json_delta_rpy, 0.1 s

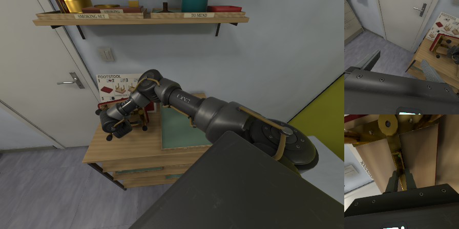R 692 -156 952, 83 -32 -46, -43 17 -89, 19. L 475 393 1265, 79 -17 -59, -27 -96 -9, 110. Base. Head -41 46. Camera 113 -53 1488, 52 -45 -72, -66 -76 0

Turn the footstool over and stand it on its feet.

{"right": {"position": {"x": 1.4, "y": -1.0, "z": -2.1}, "rotation": {"roll": -1.3, "pitch": -3.9, "yaw": 0.0}, "grip": 0.00}}
